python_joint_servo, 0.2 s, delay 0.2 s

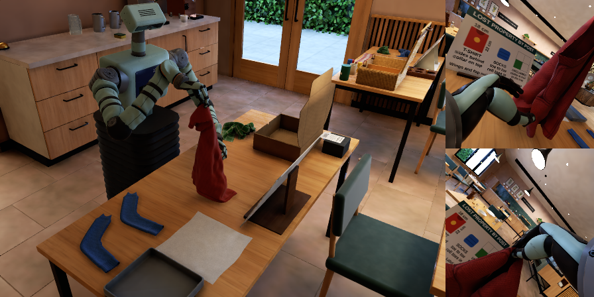R joints 65 45 -26 126 65 -123 96, 539 -146 428, 53 0 -85, 85 1 53, 0, tips 11 35 105, 18 43 106, 2 44 105. L joints 28 21 -41 93 30 -17 89, 508 -49 139, 10 -97 -24, -100 -10 -3, 45, tips 13 -11 104, 18 -68 105, 4 -68 105. Torso joints 253. Base. Camera 1300 -1157 968, -48 72 -50, 82 57 2
right.servo_j([1.134, 0.778, -0.460, 2.191, 1.135, -2.138, 1.682])
right.gripper.move(0.000)
right.move_thumb(0.011, 0.035, 0.105)
right.move_index(0.018, 0.043, 0.106)
right.move_middle(0.002, 0.044, 0.105)
left.servo_j([0.494, 0.367, -0.711, 1.629, 0.524, -0.301, 1.547])
left.gripper.move(0.045)
left.move_thumb(0.013, -0.011, 0.104)
left.move_index(0.018, -0.068, 0.105)
left.move_middle(0.004, -0.068, 0.105)
torso.move(0.253)
base.move(0.000, 0.000, 0.000)

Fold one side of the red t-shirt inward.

right.move_thumb(0.018, 0.073, 0.083)
right.move_index(0.015, 0.019, 0.092)
right.move_middle(0.004, 0.032, 0.099)
left.servo_j([0.503, 0.252, -0.697, 1.561, 0.473, -0.323, 1.528])
left.move_thumb(0.012, -0.011, 0.105)
left.move_middle(0.004, -0.069, 0.105)
